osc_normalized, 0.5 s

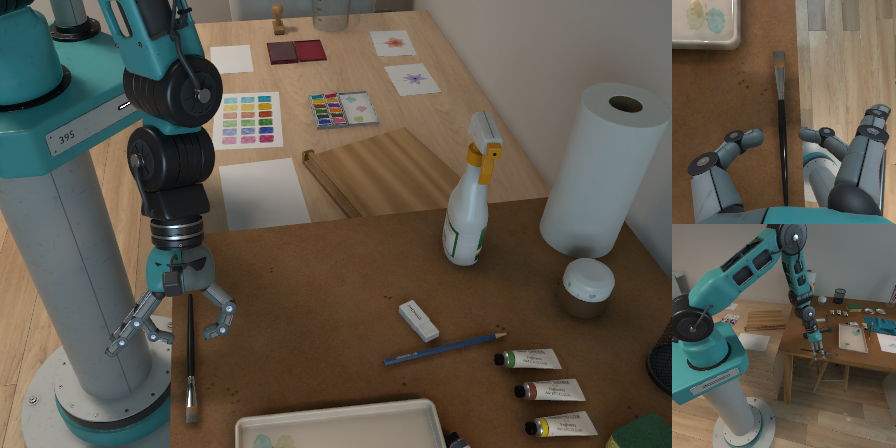R 502 -142 164, 29 -36 -89, -70 -71 6, 32, tips 0 -27 107, 19 83 111, 0 20 109, -19 83 111. Camera 904 -426 781, -41 61 -67, 82 57 2

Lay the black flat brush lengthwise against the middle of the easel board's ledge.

[0.006, -0.006, -0.018, 0.000, 0.000, 0.000, 0.56, 0.000, 0.031, 0.003, 0.000, 0.000, 0.000, 0.000, -0.012, 0.001, 0.000, 0.000, 0.000]
